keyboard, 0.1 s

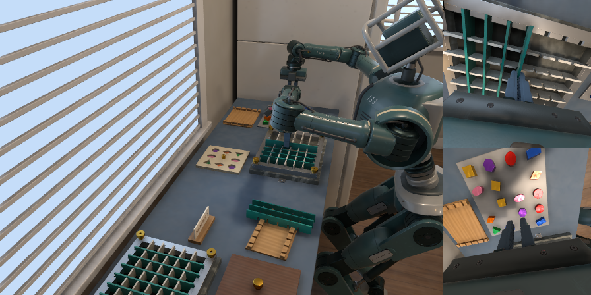R 311 659 1594, 0 100 0, 95 0 -32, 14. L 247 736 1279, 0 100 0, 32 0 95, 3. Base. Camera 799, -1 51 86, 100 1 0

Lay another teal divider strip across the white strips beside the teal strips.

L> f2 x3
